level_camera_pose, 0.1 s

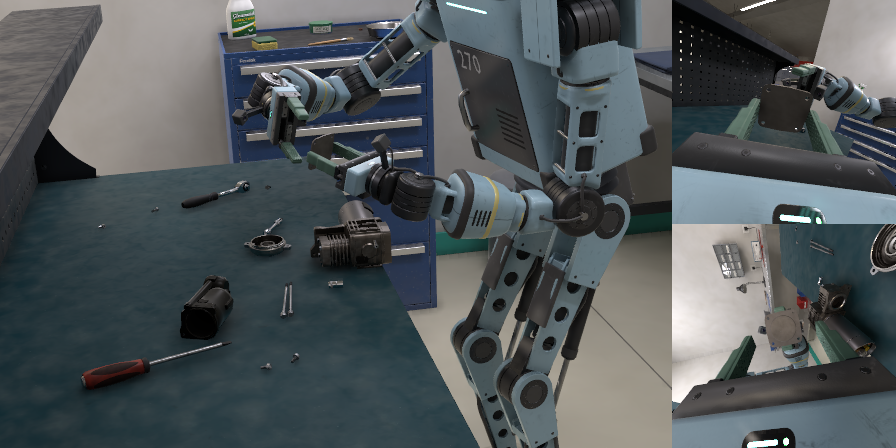R -99 489 1849, 34 24 -91, -21 96 17, 85. L -46 506 1781, -75 -25 61, 63 0 77, 65. Base. Camera 697, -2 34 94, 100 5 0
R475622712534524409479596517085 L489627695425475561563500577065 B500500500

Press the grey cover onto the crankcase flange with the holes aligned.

L495622692420477555556499583055
